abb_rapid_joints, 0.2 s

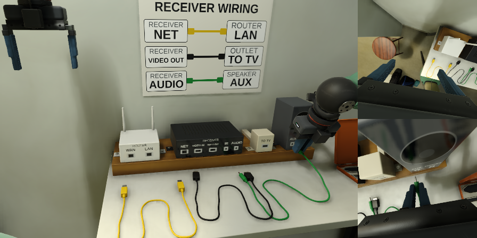R joints 119 51 -116 136 -106 74 -90, 619 -178 872, 42 -3 -91, -7 -100 0, 11. L joints 146 63 -126 99 114 -101 31, 685 495 1130, 0 0 -100, 0 -100 0, 110. Torso joints 470. Camera 62 329 1213, 91 -22 -36, -23 -97 1
T_ROB_R: MoveAbsJ [119.0,51.3,-116.0,135.9,-105.6,74.0,-90.0], vmax, fine, tool0;
T_ROB_R: g_MoveTo 10.5;
T_ROB_L: MoveAbsJ [145.8,63.4,-126.5,99.2,114.4,-101.1,30.6], vmax, fine, tool0;
T_ROB_L: g_MoveTo 110.0;
Set_torso [469.9];

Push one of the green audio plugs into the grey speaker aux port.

T_ROB_R: MoveAbsJ [119.0,51.6,-116.0,135.8,-105.6,73.9,-90.4], vmax, fine, tool0;
T_ROB_R: g_MoveTo 0.0;
T_ROB_L: MoveAbsJ [145.9,63.4,-126.4,99.3,114.5,-101.2,30.7], vmax, fine, tool0;
